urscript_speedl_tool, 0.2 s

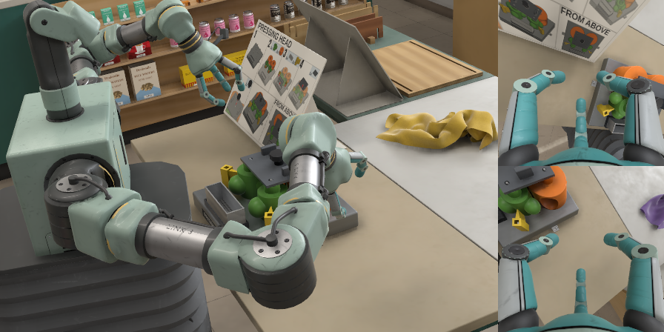R 86 740 1237, 23 77 59, 83 16 -53, 77, tips 0 -46 147, 41 24 147, -40 23 147. L -137 739 1760, 46 89 6, 85 -42 -32, 54, tips 0 35 146, 31 -18 146, -30 -17 146. Base. Camera 950, -6 48 88, 99 12 0

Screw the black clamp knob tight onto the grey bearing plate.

speedl(in_tool([0.000, 0.000, 0.000, 0.00, 0.00, 0.00]), a=5) # right
rq_move(116) # right
set_thumb([0.000, 0.000, 0.000]) # right
set_index([0.000, 0.000, 0.000]) # right
set_middle([0.000, 0.000, 0.000]) # right
speedl(in_tool([0.007, -0.007, -0.001, -0.02, 0.03, -0.01]), a=5) # left
rq_move(157) # left
set_thumb([0.000, 0.000, 0.000]) # left
set_index([0.000, 0.000, 0.000]) # left
set_middle([0.000, 0.000, 0.000]) # left
set_base([0.000, 0.000, 0.00])
